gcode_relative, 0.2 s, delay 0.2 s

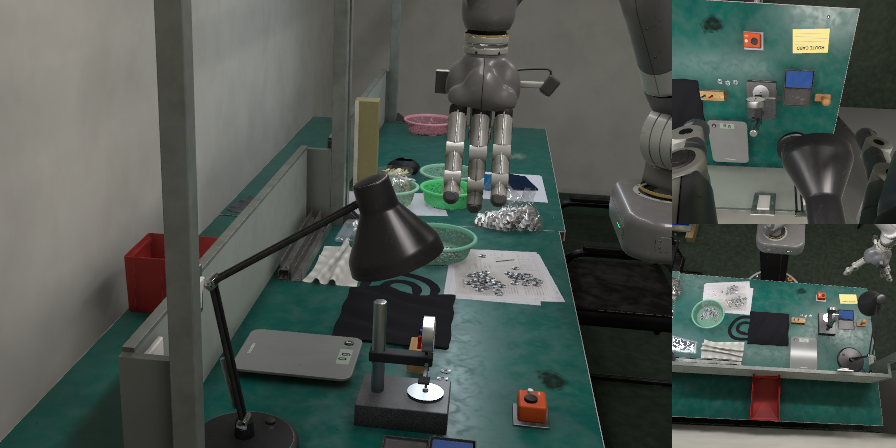R 427 462 436, 0 0 -100, 0 100 0, 152, tips 0 -93 176, 30 124 158, 0 90 178, -30 124 158. Camera 423 1711 779, 15 -94 -32, -99 -17 2

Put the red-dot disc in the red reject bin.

G91 G1 X-0.8 Y-0.9 Z-1.2 A0.0 B0.0 C1.5 S138.2
M100 (thumb) 0.0 11.8 -0.1
M100 (middle) 0.0 -11.2 0.0
